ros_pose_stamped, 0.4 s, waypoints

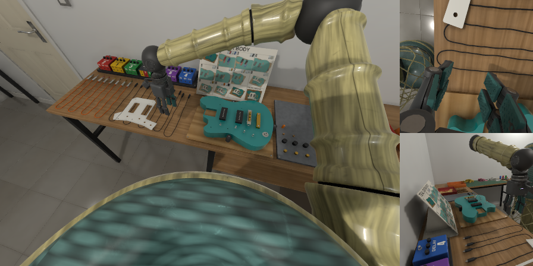R 602 223 140, -1 -3 -100, 95 -32 0, 53. Base. Head 7 55. Camera 122 9 636, 57 7 -82, 12 -99 0
pose: {position: {x: 0.6022, y: 0.2226, z: 0.1395}, orientation: {x: 0.814, y: 0.581, z: -0.013, w: 0.009}}
gripper: {position: 0.0528}
base: {forward: 0.0000, left: 0.0000, turn_left: 0.000}
head: {pan: 0.119, tilt: 0.960}

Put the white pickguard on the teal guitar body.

pose: {position: {x: 0.5943, y: 0.3269, z: 0.1294}, orientation: {x: 0.814, y: 0.581, z: -0.019, w: 0.015}}
head: {pan: 0.119, tilt: 0.959}
